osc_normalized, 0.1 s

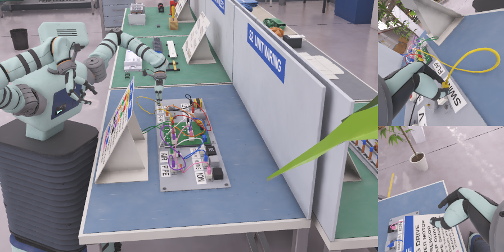R 494 -267 1125, 71 38 -60, 0 -85 -53, 17, tips 13 19 104, 13 60 105, 6 36 62. L 373 396 843, 0 0 -100, -51 86 0, 4, tips 12 -27 104, 13 -50 106, 6 -38 53. Base. Camera 1403 -1397 1660, -40 82 -42, 90 43 -2

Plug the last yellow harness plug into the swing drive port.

[-0.002, -0.003, 0.000, 0.000, 0.000, 0.000, 0.58, 0.000, 0.000, 0.000, 0.000, 0.000, 0.000, 0.000, 0.000, 0.000, 0.000, 0.000, -0.003, 0.000, 0.000, 0.000, 1.00, 0.005, 0.018, 0.008, -0.004, -0.018, 0.009, 0.000, 0.000, 0.000, 0.000, 0.000, 0.000]
